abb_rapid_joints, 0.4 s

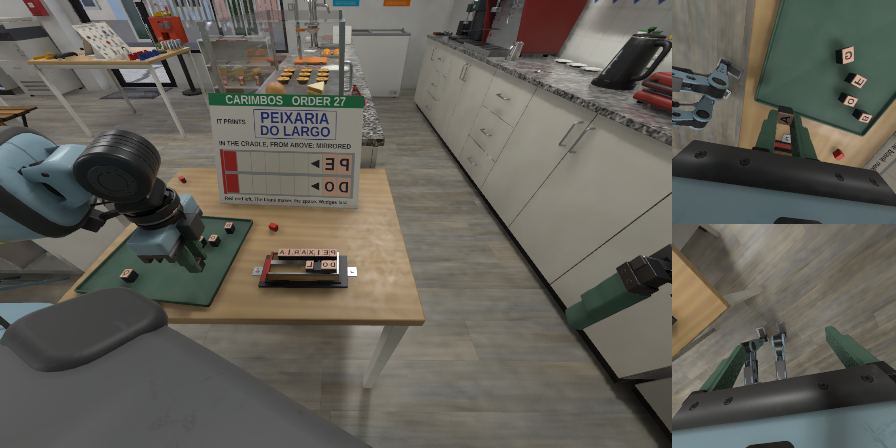R joints 138 52 -80 123 -69 103 -106, 400 -220 215, 0 0 -100, 0 -100 0, 110. L joints -30 89 66 138 93 -94 162, 331 383 87, 1 0 -100, 90 43 1, 19. Torso joints 343. Base. Camera 209 33 446, 64 29 -71, 41 -91 0
T_ROB_R: MoveAbsJ [137.6,52.2,-80.2,122.9,-68.9,103.2,-106.0], vmax, fine, tool0;
T_ROB_R: g_MoveTo 110.0;
T_ROB_L: MoveAbsJ [-30.0,88.6,66.4,138.0,92.6,-93.5,162.1], vmax, fine, tool0;
T_ROB_L: g_MoveTo 19.1;
Set_torso [343.0];
Set_base [0.0,0.0,0.0];

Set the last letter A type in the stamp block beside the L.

T_ROB_R: MoveAbsJ [138.2,52.0,-79.8,122.7,-68.4,103.7,-105.9], vmax, fine, tool0;
T_ROB_L: MoveAbsJ [-33.1,96.6,70.3,137.4,95.1,-91.5,134.0], vmax, fine, tool0;
T_ROB_L: g_MoveTo 13.1;
Set_torso [338.5];
